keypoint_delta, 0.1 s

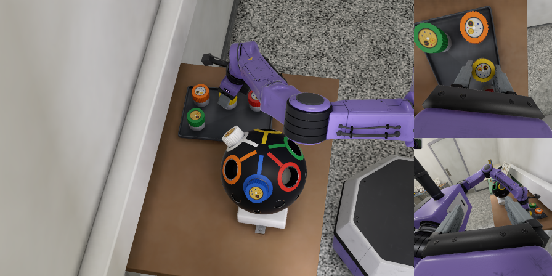R 234 1140 1341, -14 13 -98, -98 12 15, 94. L -75 1540 1096, -25 96 15, 52 0 85, 47. Base. Camera 1585, -7 85 53, 100 9 0

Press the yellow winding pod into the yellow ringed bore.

R500500500 L500492500495500492505500509 B500500500
